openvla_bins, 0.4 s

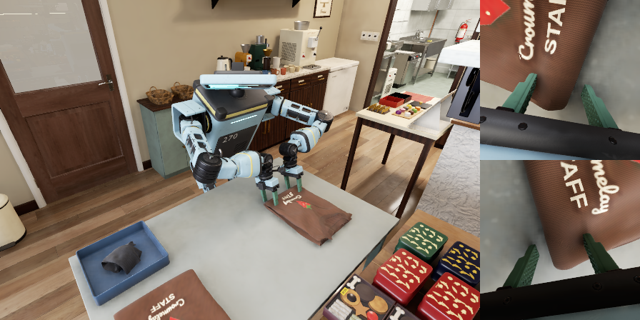R 146 197 1276, 20 93 30, 63 12 -77, 66. L 279 144 1365, 19 94 30, -62 -12 77, 66. Base. Camera 1649, 0 -86 -51

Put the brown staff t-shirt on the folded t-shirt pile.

130 128 127 125 129 125 137 129 129 127 125 130 124 136 128 128 128
